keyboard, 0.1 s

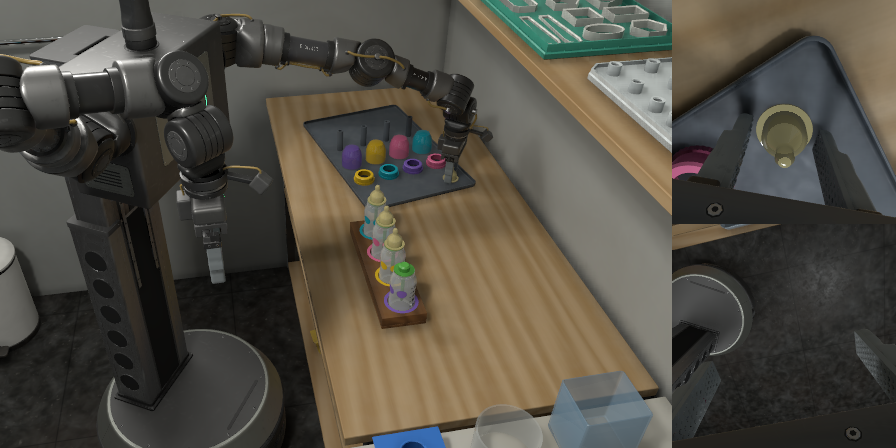R -189 676 816, 0 100 0, 21 0 -98, 110. L 334 1035 1599, 0 100 0, -38 0 -93, 50. Base. Camera 1855, 0 61 80, 100 -1 0

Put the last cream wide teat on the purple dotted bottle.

L> x29
